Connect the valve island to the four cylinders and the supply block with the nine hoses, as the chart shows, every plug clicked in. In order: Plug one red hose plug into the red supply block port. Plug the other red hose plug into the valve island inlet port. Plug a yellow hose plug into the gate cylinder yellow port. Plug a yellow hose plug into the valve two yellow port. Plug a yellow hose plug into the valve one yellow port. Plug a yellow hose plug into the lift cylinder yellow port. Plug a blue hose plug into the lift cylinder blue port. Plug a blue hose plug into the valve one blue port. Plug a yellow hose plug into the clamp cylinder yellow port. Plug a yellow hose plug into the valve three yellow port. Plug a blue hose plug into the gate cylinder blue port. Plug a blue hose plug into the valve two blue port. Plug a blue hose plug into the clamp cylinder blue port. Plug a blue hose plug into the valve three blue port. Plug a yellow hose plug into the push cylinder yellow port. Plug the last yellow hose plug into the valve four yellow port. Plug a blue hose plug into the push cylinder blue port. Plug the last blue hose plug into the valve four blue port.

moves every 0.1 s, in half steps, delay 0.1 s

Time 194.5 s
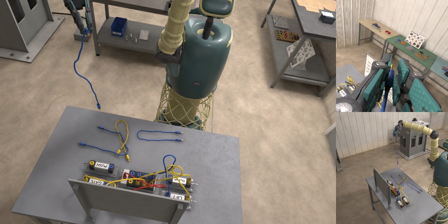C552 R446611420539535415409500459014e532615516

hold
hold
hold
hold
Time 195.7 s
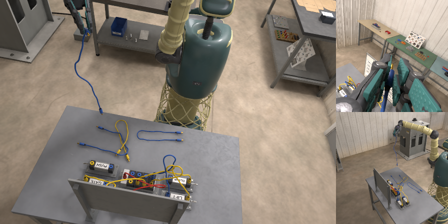C552 R446611420539535415409500459014e532615516

hold
hold
hold
hold
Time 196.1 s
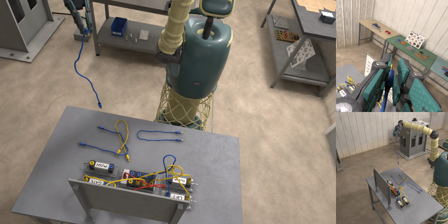C552 R446611420539535415409500459014e532615516

hold
hold
hold
hold
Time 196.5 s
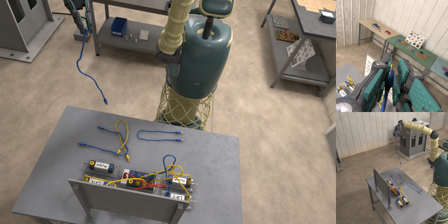C552 R446611420539535415409500459014e532615516

hold
hold
hold
hold
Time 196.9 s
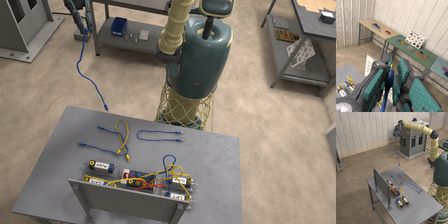C552 R446611420539535415409500459014e532615516

hold
hold
hold
hold
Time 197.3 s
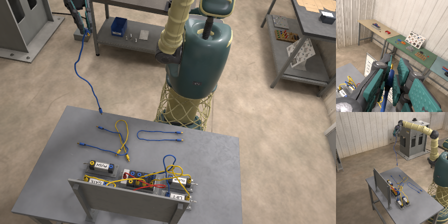C552 R446611420539535415409500459014e532615516

hold
hold
hold
hold
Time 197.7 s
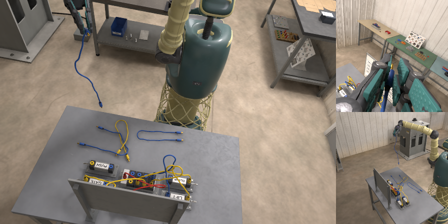C552 R446611420539535415409500459014e532615516

hold
hold
hold
hold
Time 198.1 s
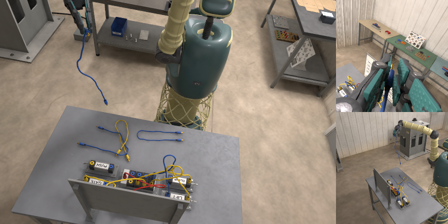C552 R446611420539535415409500459014e532615516

hold
hold
hold
hold
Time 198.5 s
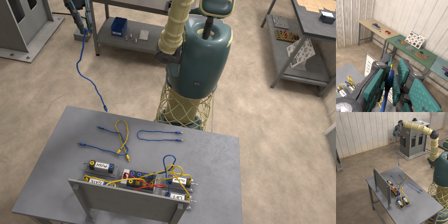C552 R446611420539535415409500459014e532615516

hold
hold
hold
hold
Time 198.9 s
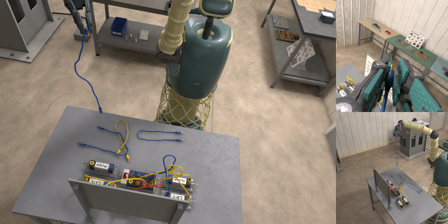C552 R446611420539535415409500459014e532615516

hold
hold
hold
hold
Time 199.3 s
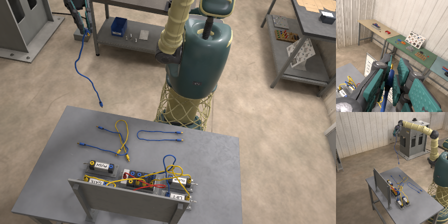C552 R446611420539535415409500459014e532615516

hold
hold
hold
hold
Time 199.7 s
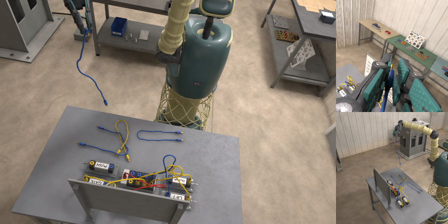C552 R446611420539535415409500459014e532615516

hold
hold
hold
hold
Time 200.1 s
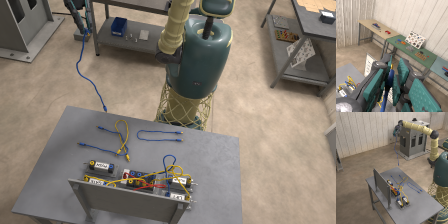C552 R446611420539535415409500459014e532615516

hold
hold
hold
hold
